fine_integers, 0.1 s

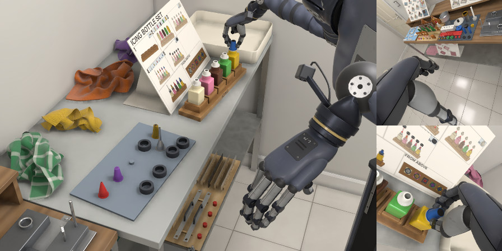R 2 -758 141, 0 -1 -100, 56 -83 1, 15, tips 16 31 124, 24 63 125, 6 60 125, -10 42 56, -22 42 51. L 498 202 437, 0 0 -100, -100 0 0, 96, tips 15 12 123, 21 -106 124, 4 -106 125, -13 -107 122, -28 -104 102. Camera 856 610 997, -34 -71 -62, -90 44 0
240,-75770,14122,29953,9266,-31,1542,1595,3095,12415,2394,6266,12495,576,6008,12488,-1048,4241,5609,-2184,4174,5122,49802,20153,43670,22212,-22213,-3,9600,1509,1200,12308,2107,-10566,12423,401,-10620,12530,-1251,-10690,12154,-2811,-10438,10221

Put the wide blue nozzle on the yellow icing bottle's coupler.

244,-75776,14260,29958,9264,-30,80,1645,3645,12315,2344,6016,12445,576,5759,12389,-1071,4268,5579,-2140,4171,5118,49817,20134,43672,22229,-22196,-3,9600,1509,1200,12309,2107,-10566,12423,401,-10620,12530,-1251,-10690,12154,-2811,-10438,10221
